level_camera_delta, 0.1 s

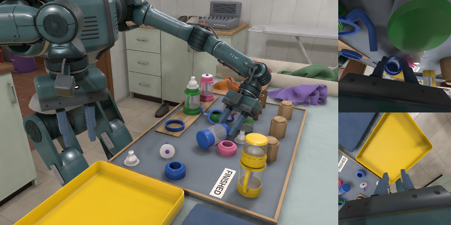R -169 276 470, 0 100 1, -89 0 -46, 34. L 176 446 800, -54 73 -42, 62 0 -79, 43. Base. Camera 1291, 0 43 90, 100 0 0

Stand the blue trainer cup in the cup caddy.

R500500500 L501483502510499487492 B500500500
